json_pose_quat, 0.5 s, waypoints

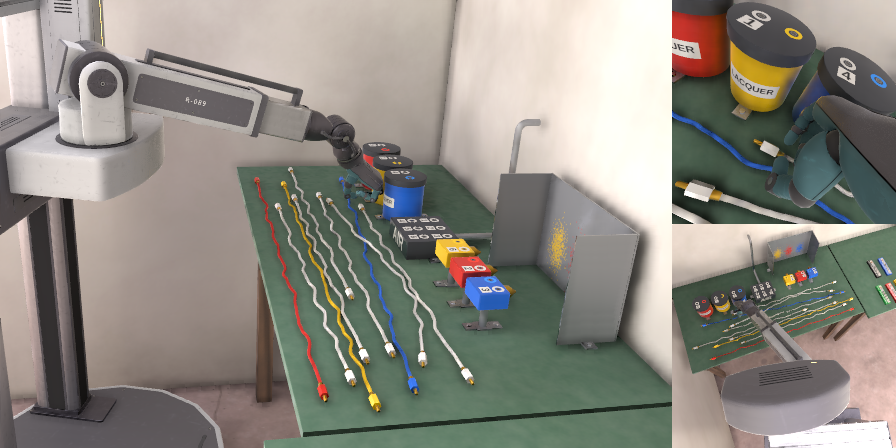R 566 404 832, -21 21 -96, 94 31 -14, 4, tips 18 31 104, 18 64 105, 6 36 86, -8 31 78, -18 33 70. Base. Camera 701 -1433 1518, -10 92 -38, 99 13 5
{"arm": {"position": [0.566, 0.404, 0.832], "rotation": [0.148, -0.586, -0.797, -0.020], "gripper": 0.004, "thumb": [0.018, 0.031, 0.104], "index": [0.018, 0.064, 0.105], "middle": [0.006, 0.036, 0.086], "ring": [-0.008, 0.031, 0.078], "little": [-0.018, 0.033, 0.070]}, "base": [0.000, 0.000, 0.000]}

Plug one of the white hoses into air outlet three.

{"arm": {"position": [0.572, 0.415, 0.798], "gripper": 0.003, "index": [0.017, 0.063, 0.104], "middle": [0.006, 0.036, 0.087], "ring": [-0.009, 0.030, 0.078], "little": [-0.018, 0.032, 0.071]}}
